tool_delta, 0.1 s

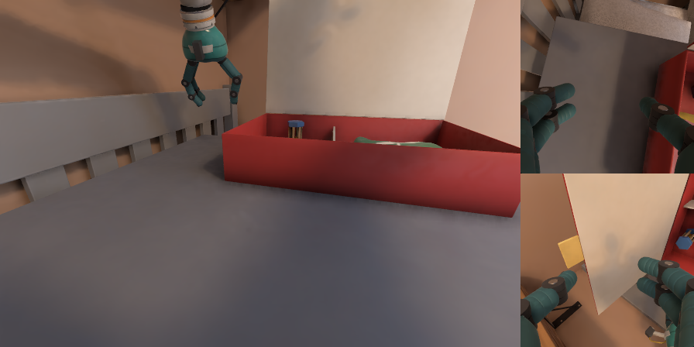R 201 -206 535, -15 66 74, -21 71 -67, 61, tips 0 -40 145, 12 39 146, -12 38 146. L -104 36 568, 6 90 43, 99 0 -15, 65, tips 0 42 146, 12 -40 147, -12 -40 147. Base. Head 8 22. Camera 965, 0 37 93, 100 0 0

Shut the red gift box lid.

R499489502502498498501t500500500i500500500m500500500 L501488503500500499501t500500500i500500500m500500500
